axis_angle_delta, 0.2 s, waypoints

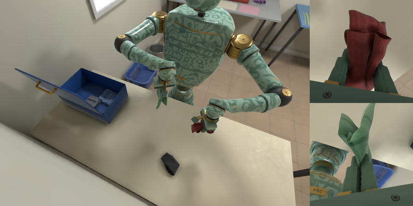R 374 -29 312, -15 -14 -98, 67 -74 0, 3. L 427 264 233, 0 0 -100, -84 -55 0, 33. Base. Camera 853 197 960, -49 -28 -83, -51 86 1

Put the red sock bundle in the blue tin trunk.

right position: 0.0 0.0 0.0; rotation: 0.12 0.17 -0.98 0.1; gripper: 0.0
left position: 0.0 0.0 0.0; gripper: 3.3
base: 0.1 -0.3 -0.1
